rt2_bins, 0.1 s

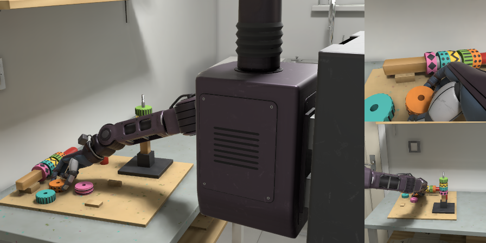R 699 -191 25, 17 62 -77, 97 -26 0, 31, tips 13 9 104, 13 69 105, 5 37 62, -8 34 56, -18 33 50. Base. Camera -188 607 541, 50 -82 -29, -86 -51 -2

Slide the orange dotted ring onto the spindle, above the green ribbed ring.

0 128 128 131 128 128 128 207 128 132 128 128 124 128 128 128 127 128 128 126 128 128 127 128 128 128
